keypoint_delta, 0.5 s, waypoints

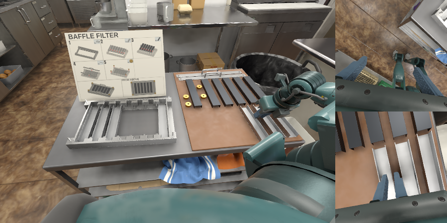R 367 438 404, -3 94 34, 99 0 10, 15. L -394 253 47, -1 100 0, 87 1 50, 110. Base. Head -30 46. Camera 492, 0 72 69, 100 0 0

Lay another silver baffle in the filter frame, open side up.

R501529497496500500505500500 L499500500502499500502501500 B500501500 E502500
